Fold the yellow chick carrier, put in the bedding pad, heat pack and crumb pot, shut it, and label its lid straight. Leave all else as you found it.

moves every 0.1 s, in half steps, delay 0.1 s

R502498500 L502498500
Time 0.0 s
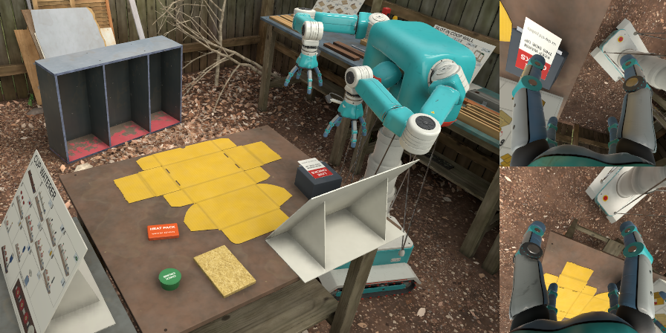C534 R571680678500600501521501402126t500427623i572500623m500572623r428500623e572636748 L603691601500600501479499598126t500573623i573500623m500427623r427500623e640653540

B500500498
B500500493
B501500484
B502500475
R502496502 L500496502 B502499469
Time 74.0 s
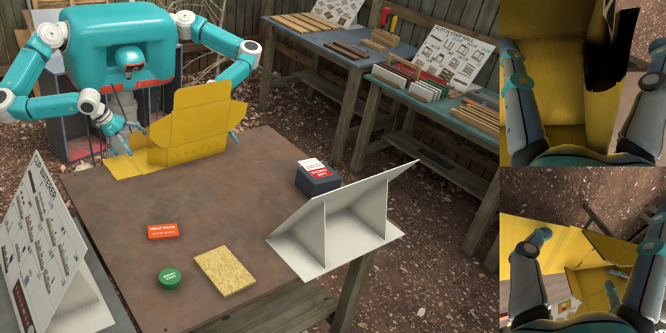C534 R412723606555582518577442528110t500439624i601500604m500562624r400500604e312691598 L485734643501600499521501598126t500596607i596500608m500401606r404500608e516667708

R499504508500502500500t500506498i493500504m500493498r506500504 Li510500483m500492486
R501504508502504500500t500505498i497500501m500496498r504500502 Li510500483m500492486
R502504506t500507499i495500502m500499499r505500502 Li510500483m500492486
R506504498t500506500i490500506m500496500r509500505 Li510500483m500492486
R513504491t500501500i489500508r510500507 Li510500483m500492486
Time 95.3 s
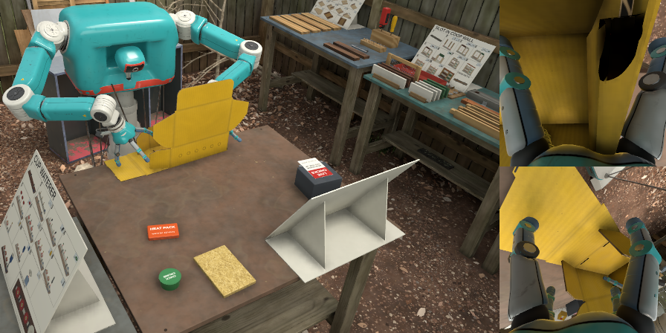C534 R422722594538588529569452554126t500421619i578500620m500579619r422500620e331684593 L486734643499600499518501598126t500596607i600500604m500405610r395500599e516667709

R515506515t500503502m500496502r504500502 Li506500487m500488482r499500493
R509504509t500506503i495500503m500495503r505500503 Li506500487m500488482r499500493
R506504504t500508502i493500501m500495502r505500502 Li506500487m500488482r499500493
R506502502t500505501i493500500m500493501r507500501 Li506500487m500488482r499500493
R504502502t500507501i495500500m500491501r504500501 Li506500487m500488482r499500493
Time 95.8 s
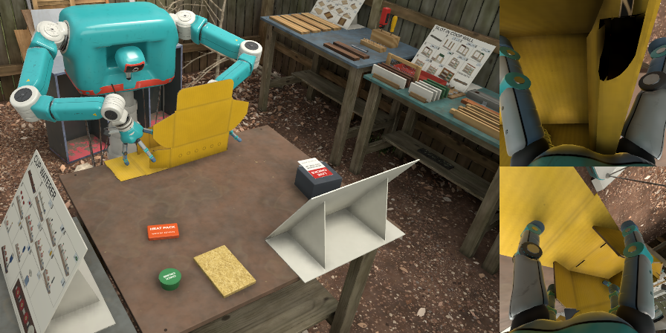C534 R426724598536589527570455555126t500428623i572500623m500574622r426500623e335684593 L486734643499600499519501598126t500596607i600500604m500405610r395500599e516667709

R504500502t500506500i495500500m500492500r508500500 Li506500487m500488482r499500493
R504500502502500498500t500507500i495500500r505500500 Li506500487m500488482r499500493
R504500502i495500500m500496500r507500500 Li506500487m500488482r499500493
R502502502t500507500i496500500m500495500 Li506500487m500488482r499500493
R504502502t500504500i493500500m500492500r507500500 Li506500487m500488482r499500493
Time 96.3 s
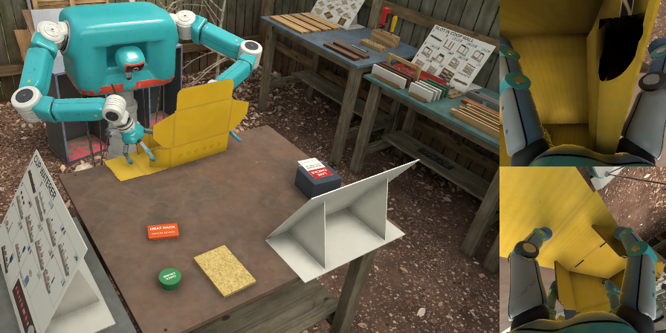C534 R427725599537589528570454554111t500438623i563500623m500563623r436500623e336685594 L486734643499600499519501598126t500596607i600500604m500405610r395500599e516667709

R504500502500500498500t500507500i495500500m500495500r505500500 Li506500487m500488482r499500493
R506500504t500507500i493500500m500495500r507500500 Li506500487m500488482r499500493
R506500504502500498500t500507500m500495500 Li506500487m500488482r499500493
R506500504t500506500i492500500m500492500r502500500 Li506500487m500488482r499500493
R508500505t500505500i495500500m500495500r498500500 Li506500487m500488482r499500493
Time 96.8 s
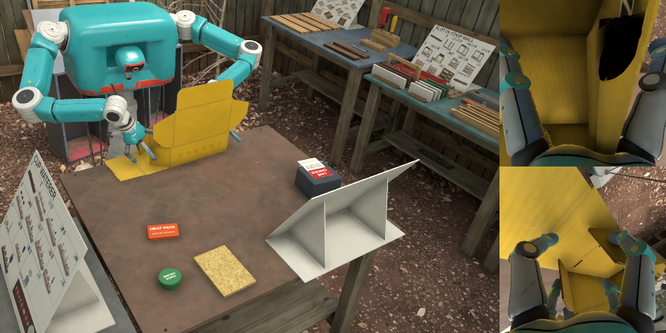C534 R428726600538588528570453554093t500448623i555500623m500554623r444500623e336686594 L486734643499600499519501598126t500596607i600500604m500405610r395500599e516667709

R510502507502500498500t500505500i495500500m500495500r498500500 Li506500487m500488482r499500493
R513502511t500505500i501500500m500495500 Li506500487m500488482r499500493
R517502513502500498500t500499500m500495500 Li506500487m500488482r499500493
R513500509t500498500m500496500 Li506500487m500488482r499500493
R506498504500500498500t500501500 Li506500487m500488482r499500493
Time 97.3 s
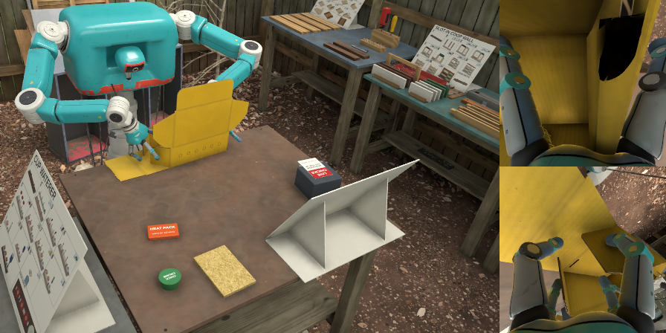C534 R431726602539587530569451553078t500455623i551500623m500546623r442500623e339687595 L486734643499600499519501598126t500596607i600500604m500405610r395500599e516667709

Rt500502500 Li506500487m500488482r499500493
Rt500503500m500499500 Li506500487m500488482r499500493
Rt500506500i488500500m500488499r513500501 Li506500487m500488482r499500493
Rt500518497i470500496m500472493r531500498 Li506500487m500488482r499500493
Rt500528491i455500487m500460483r547500490 Li506500487m500488482r499500493
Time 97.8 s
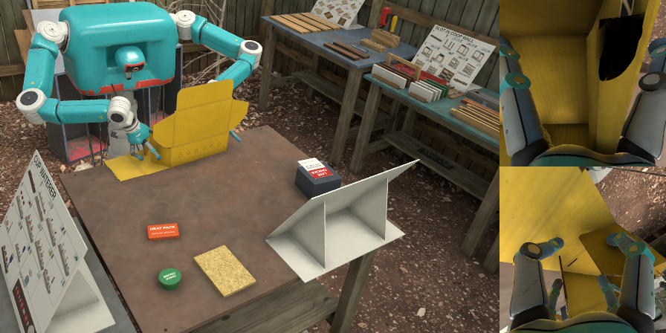C534 R431726602540587530568450553071t500457623i551500623m500542623r444500623e339687595 L486734643499600499519501598126t500596607i600500604m500405610r395500599e516667709

Rt500494500i501500500m500511501r505500499 Li506500487m500488482r499500493
Ri518500503r488500501 Li506500487m500488482r499500493
Ri528500505r478500503 Li506500487m500488482r499500493
Ri519500501r484500501 Li506500487m500488482r499500493
Ri512500500r490500500 Li506500487m500488482r499500493
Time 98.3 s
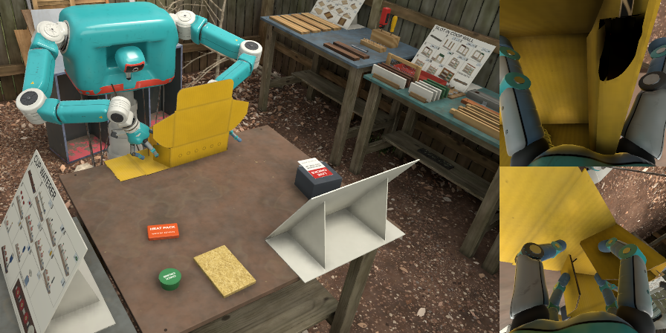C534 R431726602540587530568450553062t500460623i538500623m500536622r462500623e339687595 L486734643499600499519501598126t500596607i600500604m500405610r395500599e516667709

Li506500487m500488482r499500493
Ri502500500r498500500 Li506500487m500488482r499500493
Ri498500500r501500500 Li506500487m500488482r499500493
Ri496500500r502500500 Li506500487m500488482r499500493
Ri494500500r504500500 Li506500487m500488482r499500493
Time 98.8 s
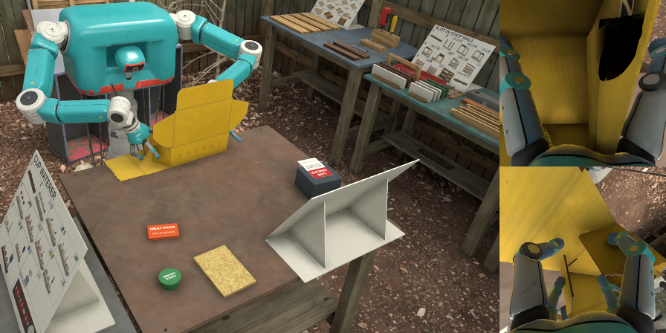C534 R431726602540587530568450553073t500457623i553500623m500543623r450500623e339687595 L486734643499600499519501598126t500596607i600500604m500405610r395500599e516667709

Ri493500500r505500500 Li506500487m500488482r499500493
Ri492500499r506500500 Li506500488m500488483r499500494
Ri491500499r506500500 Li506500488m500488483r499500494
Rr506500500 Li506500488m500488483r499500494
Ri493500500r506500500 Li506500487m500488482r499500493
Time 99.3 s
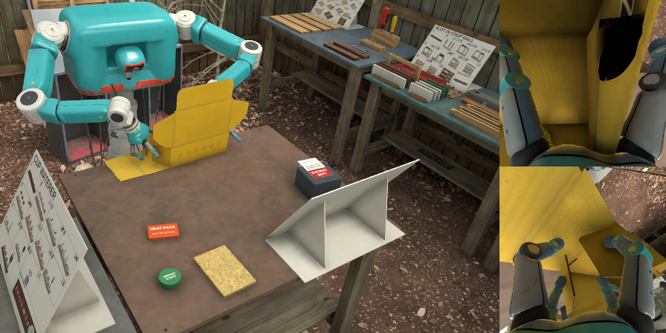C534 R431726602540587530568450553073t500457623i547500623m500543623r453500623e339687595 L486734643499600499519501598126t500596607i600500604m500405610r395500599e516667709

Rr506500500 Li506500487m500488482r499500493
Li506500488m500488483r499500494
Li506500488m500488483r499500494
Ri496500501r504500500 Li506500488m500488483r499500494
Ri497500501 Li506500488m500488483r499500494
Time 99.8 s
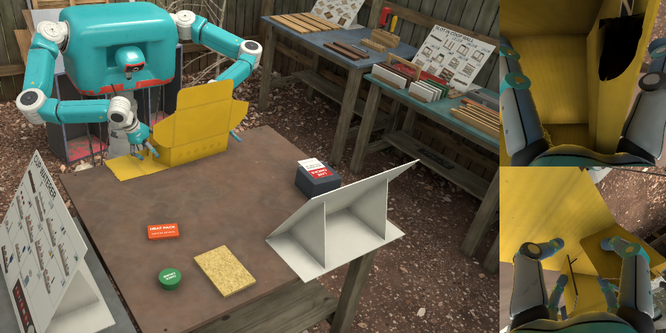C534 R431726602540587530568450553073t500457623i543500623m500543623r457500623e339687595 L486734643499600499519501598126t500596607i600500604m500405610r395500599e516667709

Li506500488m500488483r499500494
Ri498500500 Li506500488m500488483r499500494
Rr502500500 Li506500488m500488483r499500494
Ri499500500 Li506500488m500488483r499500494
Li506500488m500488483r499500494
Rr501500500 Li506500488m500488483r499500494
Ri500500499 Li506500488m500488483r499500494
Li506500488m500488483r499500494
Li506500488m500488483r499500494
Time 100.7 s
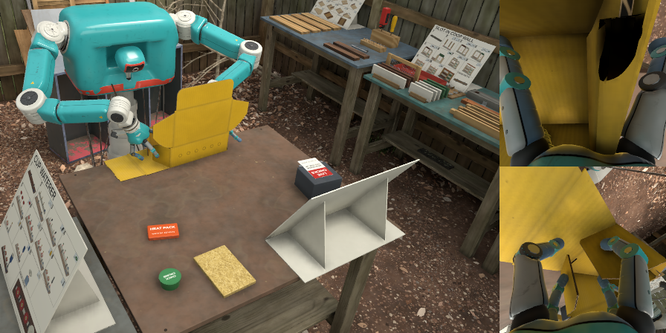C534 R431726602540587530568450553073t500457623i542500623m500543623r458500623e339687595 L486734643499600499519501598126t500596607i600500604m500405609r395500599e516667709

R506500502502500498500t500499500i501500500m500501500r499500500 Li506500488m500488483r499500494
R519498513507500492500i501500500 Li506500488m500488483r499500494
R530494524509500489500t500495500i506500500m500505500r494500499 Li506500488m500488483r499500494
R536490530507500490500i507500500r493500499 Li506500488m500488483r499500494
R540488533t500496500i508500500m500505500r492500499 Li506500488m500488483r499500494
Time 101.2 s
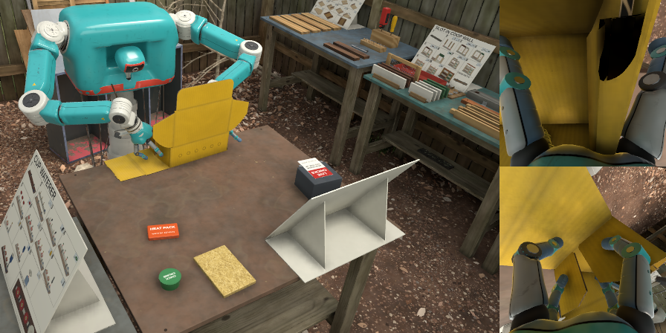C534 R435726605545583533566444551079t500454623i545500623m500546623r456500623e340689596 L486734643499600499519501598126t500596607i600500604m500405609r395500599e516667709

R538488531t500493500i512500500m500507500r488500500 Li506500488m500488483r499500494
R536490528t500496500m500505500 Li506500488m500488483r499500494
R532494524t500489500i517500499m500511500r483500499 Li506500488m500488483r499500494
R527496520i516500499r485500499 L498518506i506500488m500488483r499500494
R515498513i514500498r487500499 L498510506i506500488m500488483r499500494
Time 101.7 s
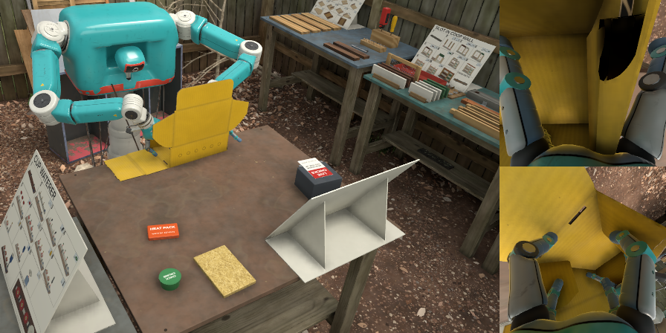C534 R444724612546582534565443550100t500443623i559500623m500556623r440500623e348689598 L486734643499600499519501598126t500596607i600500604m500405609r395500599e516667709

R506498506r492500499 L498506506i506500488m500488483r499500494
R497498508500504498500r496500499 Li507500488m500489483r499500494
R493496514500506498500i502500499r499500499 Li507500487m500489483r499500494
R491498513502508500500i501500499r500500499 L500506504i507500487m500489483r499500494
R493498514502508500500i502500499r501500500 Li507500487m500489483r499500494
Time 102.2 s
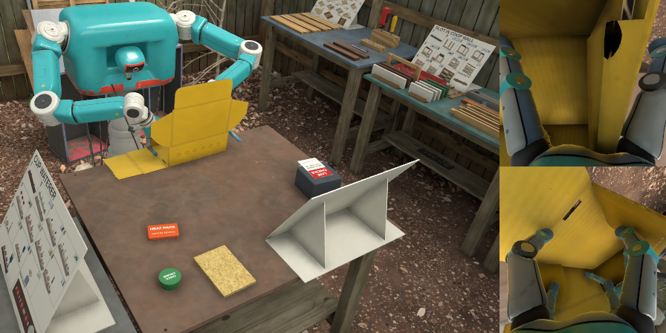C534 R445724614547582533566443549108t500439623i565500623m500560623r433500622e348690599 L485734643499600500520500598126t500596607i600500605m500404609r395500599e516667708

R493498516500508500500i502500499r502500500 Li507500487m500489484r499500494
R493498516500506500500i503500499r502500500 Li507500487m500490484r499500494
R495500512500504500500i503500499r502500500 L502506502i507500487m500490484r499500494
Rr502500501 L502508502i508500486m500490484r499500494
Ri505500499r502500501 L504516502i508500486m500490484r499500494
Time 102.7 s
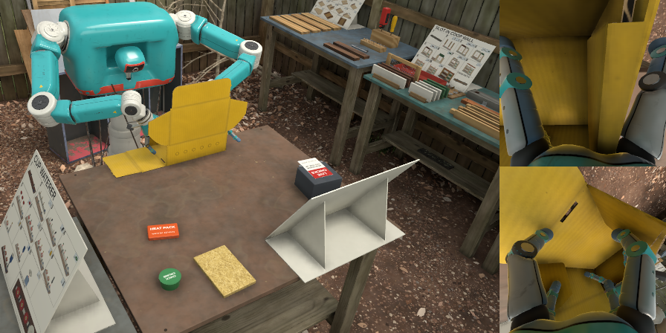C534 R443724616549582530568442545108t500439623i560500624m500560623r437500622e346691598 L485734643500600500523500597126t500596607i599500606m500403608r395500599e516667708

Ri506500499 L504520502i508500486m500490484r499500494
L504520502i507500487m500490484r499500494
Ri507500498 Li507500487m500490484r499500494
Li507500487m500490484r499500494
Ri508500498 Li507500487m500489484r499500494
Li507500487m500489484r499500494
Ri508500497 Li507500487m500489484r499500494
Ri508500497 Li507500487m500489484r499500494
Ri509500497 Li507500487m500489483r499500494
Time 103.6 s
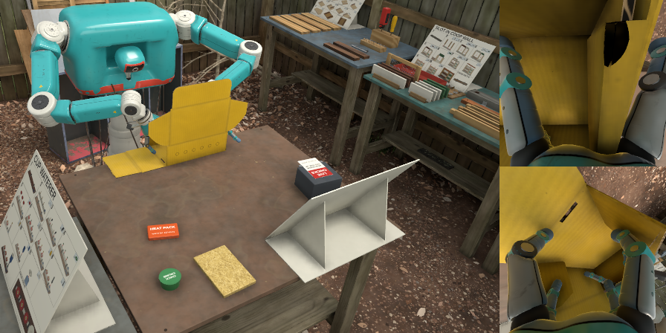C534 R443724616549582530568442545108t500439623i559500623m500560623r440500623e346691598 L485734643499600500523501597126t500596607i600500605m500404609r395500599e516667708

Li507500487m500489483r499500494
Li507500487m500489483r499500494
Ri510500497r499500499 Li507500487m500489483r499500494
Ri511500497 Li507500487m500489483r499500494
Li507500487m500489483r499500494
Li507500487m500489484r499500494
Ri511500497 Li507500487m500489484r499500494
Rr498500500 Li507500487m500489483r499500494
Li507500487m500489483r499500494
Li507500487m500489483r499500494
Ri511500497r498500500 Li507500487m500489484r499500494
Li507500487m500490484r499500494
